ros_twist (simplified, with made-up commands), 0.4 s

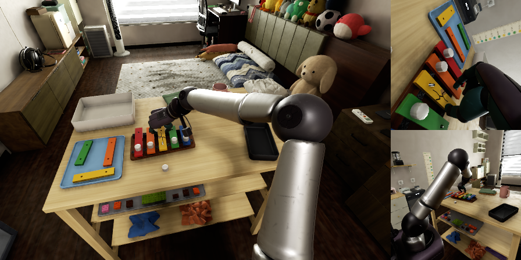R 617 265 85, 44 7 -89, -17 99 0, 20, tips 15 22 125, 16 72 126, 6 44 74, -10 41 67, -21 39 60. Camera 26 150 612, 75 -4 -67, -5 -100 0

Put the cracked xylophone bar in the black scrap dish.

twist: {linear: {x: -0.001, y: 0.000, z: -0.003}, angular: {x: 0.00, y: 0.00, z: 0.00}}
gripper: {position: 0.020}
thumb: {thumb_x: 0.000, thumb_y: 0.000, thumb_z: 0.000}
index: {index_x: 0.000, index_y: 0.000, index_z: 0.000}
middle: {middle_x: 0.000, middle_y: 0.000, middle_z: 0.000}
ring: {ring_x: 0.000, ring_y: 0.000, ring_z: 0.000}
little: {little_x: 0.000, little_y: 0.000, little_z: 0.000}
